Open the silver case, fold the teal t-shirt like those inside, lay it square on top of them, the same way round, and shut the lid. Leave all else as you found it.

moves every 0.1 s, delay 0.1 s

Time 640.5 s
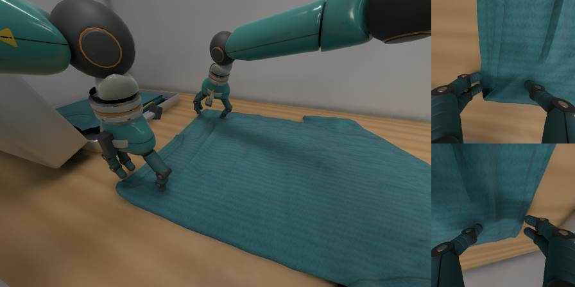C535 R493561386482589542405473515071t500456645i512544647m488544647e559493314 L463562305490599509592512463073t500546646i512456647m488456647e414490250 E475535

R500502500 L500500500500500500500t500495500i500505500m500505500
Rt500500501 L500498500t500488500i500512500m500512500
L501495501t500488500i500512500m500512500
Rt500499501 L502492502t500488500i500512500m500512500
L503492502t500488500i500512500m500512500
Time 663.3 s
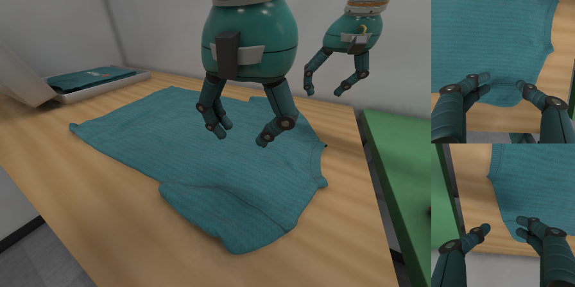C538 R567533345506598517405501532043t500470645i512530647m488530647e620470284 L506533299511598519587500451043t500531645i512470646m488470647e425479270 E485538

R508488461500494500500 L461488511
R508490460500495501500 L460491511
R508493461499495501500 L461494510
R507495463499495500500 L462496510
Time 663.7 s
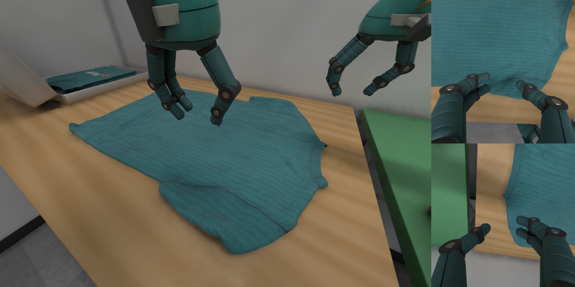C538 R571528328504598518403500523043t500470645i512530647m488530647e629461272 L489528303511598519587500451043t500531645i512470646m488470647e412476264 E485538

R507497466499495500500 L466497510
R506499472499496500500 L471499508
R503500483 L482500505
hold
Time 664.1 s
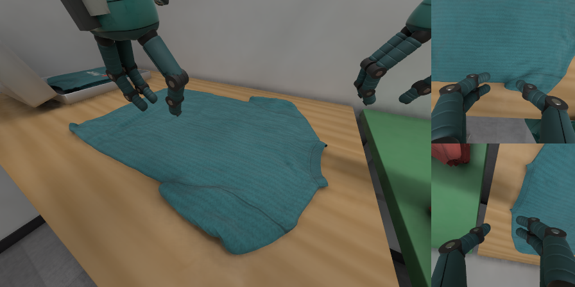C538 R574527315504598518401501517043t500470645i512530647m488530647e633455264 L476527307511598518587500451043t500531645i512470646m488470647e404475260 E485538

hold
hold
hold
hold
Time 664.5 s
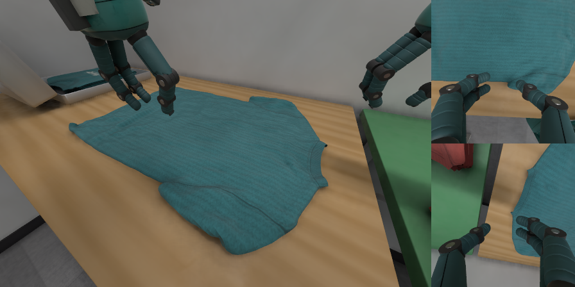C538 R574527314504598517401501517043t500470645i512530647m488530647e633455264 L475527307511598518587500451043t500531645i512470646m488470647e404475260 E485538

B500501499
B501504497
R500500500 B502507494
B503511491
B503514488
